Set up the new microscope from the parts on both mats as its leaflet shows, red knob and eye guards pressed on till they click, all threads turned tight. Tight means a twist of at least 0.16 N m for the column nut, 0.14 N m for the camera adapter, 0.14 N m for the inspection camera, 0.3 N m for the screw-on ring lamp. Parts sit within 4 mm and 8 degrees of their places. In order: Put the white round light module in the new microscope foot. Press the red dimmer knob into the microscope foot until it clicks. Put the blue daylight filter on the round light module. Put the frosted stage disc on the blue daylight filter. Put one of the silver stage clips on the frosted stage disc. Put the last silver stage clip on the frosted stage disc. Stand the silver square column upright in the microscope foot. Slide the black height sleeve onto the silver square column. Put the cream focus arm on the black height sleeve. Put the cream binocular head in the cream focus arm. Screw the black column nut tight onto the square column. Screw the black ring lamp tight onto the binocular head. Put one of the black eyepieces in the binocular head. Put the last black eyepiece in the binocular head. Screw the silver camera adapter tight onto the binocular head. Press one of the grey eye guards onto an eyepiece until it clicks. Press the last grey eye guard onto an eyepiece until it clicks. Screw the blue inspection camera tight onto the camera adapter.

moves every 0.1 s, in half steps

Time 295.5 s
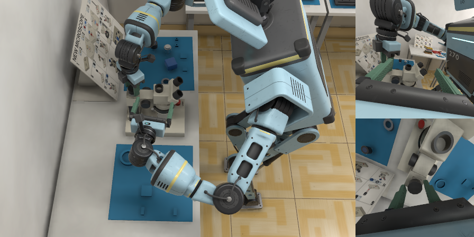C556 R456843512499600501563501422040e495783578 L481818480519508598598500481109e538827394

R500500500500500500494
hold
R500500500500500500494
hold
R500500500500506500500
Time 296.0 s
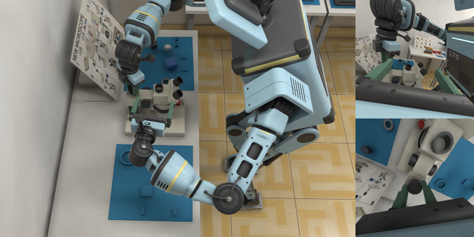C556 R456843512499600501563501422035e495783578 L481818480519508598598500481109e538827394

R500500500500534500500
R500500500500560500500
R500500500500548500500
hold
hold
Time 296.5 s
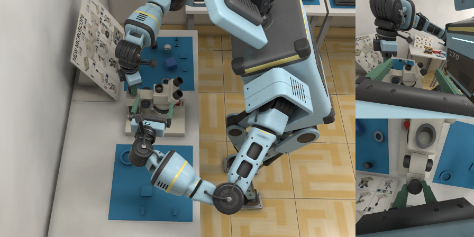C556 R456843512500600501536501407035e495783578 L481818480519508598598500481109e538827394

hold
R500500500500502500511
hold
hold
hold
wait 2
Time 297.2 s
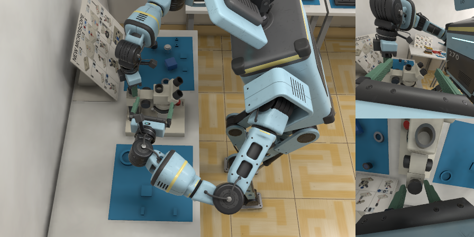C556 R456843512500600501536501407046e495783578 L481818480519508598598500481109e538827394

R500482500
R499466506500500500503
R495462525501504497500
R490470553503510493500
R483496584504516488500
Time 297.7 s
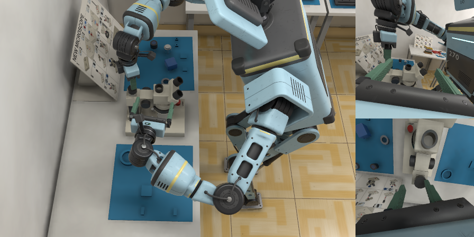C556 R455835520503600502531501405049e495780585 L481818480519508598598500481109e538827394

R479528604504518485500
R479550608505520482500e499526566
R480558606503520483500e501526558
R482564602503518483500
R483568599503518486500
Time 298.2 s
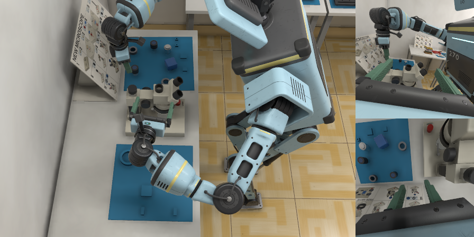C556 R450848547518598503515501401049e496786599 L481817480519508598598500481109e538827394

R486578597503518486500
R487578591503516486500
R492582581501514487500
R497580567500512490500
R502562542501508494500
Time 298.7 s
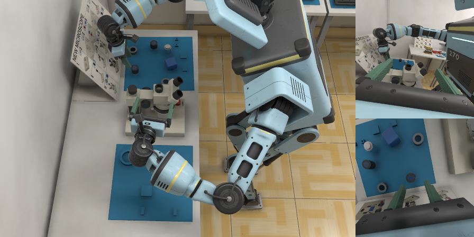C556 R449870570531595500500501400049e497800607 L481818480519508598598500481109e538827394

R505542518501504497500
R503520505
hold
hold
hold
hold
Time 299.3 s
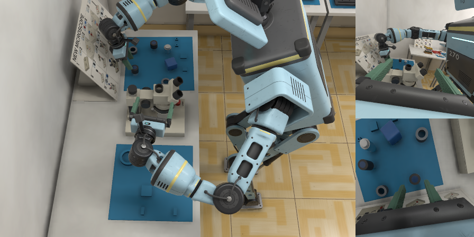C556 R449876573532595500498501400049e498803607 L481818480519508598598500481109e538827394

R503512498
R508524497498500501500
R513538498
R514544500
R513538498
